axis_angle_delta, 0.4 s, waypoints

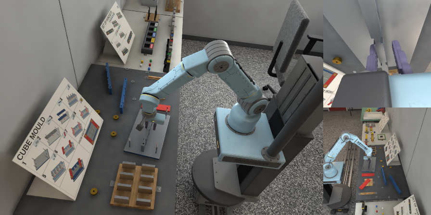R 556 137 54, 0 2 -100, -99 12 0, 28. Base. Camera 511 857 928, -1 -70 -71, -99 -8 10

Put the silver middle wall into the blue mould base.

position: 0.5 -0.5 2.9; rotation: -0.02 0.99 0.11 0.1
base: 0.0 0.0 0.0
